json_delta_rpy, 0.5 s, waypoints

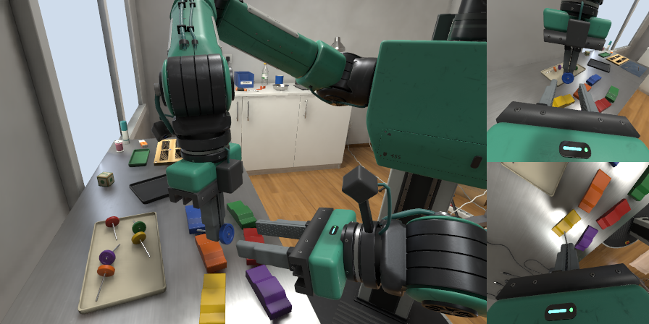R 602 -266 975, -1 8 -100, -100 -8 1, 2. L 598 -198 989, 6 -96 -27, -100 -5 -2, 44. Camera 862 -51 1238, -77 -49 -41, -55 84 2

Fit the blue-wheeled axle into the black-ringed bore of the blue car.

{"right": {"position": {"x": 0.4, "y": 0.6, "z": -0.1}, "grip": 0.00}, "left": {"position": {"x": 1.0, "y": -9.0, "z": -2.5}, "rotation": {"roll": -1.2, "pitch": 1.0, "yaw": 1.9}}}
